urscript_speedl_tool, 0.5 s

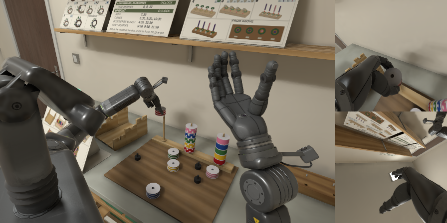R 146 72 362, -10 -99 2, -27 5 96, 96, tips 15 -12 123, 21 106 124, 4 106 125, -13 107 122, -28 104 102. L -31 458 975, 43 90 11, 26 -1 -97, 53, tips 16 -10 124, 24 -78 125, 7 -79 125, -10 -43 56, -22 -42 51. Base. Camera 692, 1 43 90, 100 -2 0

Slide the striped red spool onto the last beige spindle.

speedl(in_tool([0.000, 0.000, 0.000, 0.00, 0.00, 0.00]), a=5) # right
rq_move(0) # right
set_thumb([0.000, 0.000, 0.000]) # right
set_index([0.000, 0.000, 0.000]) # right
set_middle([0.000, 0.000, 0.000]) # right
set_ring([0.000, 0.000, 0.000]) # right
set_little([0.000, 0.000, 0.000]) # right
speedl(in_tool([0.022, 0.001, 0.028, -0.01, -0.01, 0.00]), a=5) # left
rq_move(153) # left
set_thumb([0.000, 0.000, 0.000]) # left
set_index([0.000, 0.000, 0.000]) # left
set_middle([0.000, 0.000, 0.000]) # left
set_ring([0.000, 0.000, 0.000]) # left
set_little([0.000, 0.000, 0.000]) # left
set_base([0.000, 0.000, 0.000])
